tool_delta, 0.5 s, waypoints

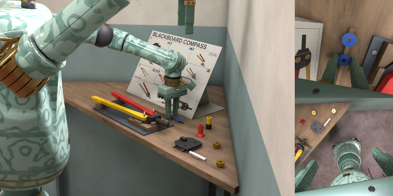R 100 218 1172, 0 100 0, 8 0 -100, 110. L 97 641 1603, 0 100 1, -78 1 -63, 25. Base. Camera 662, 0 34 94, 100 0 0

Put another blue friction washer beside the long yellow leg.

R500500500 L500521437500501500493 B500500500
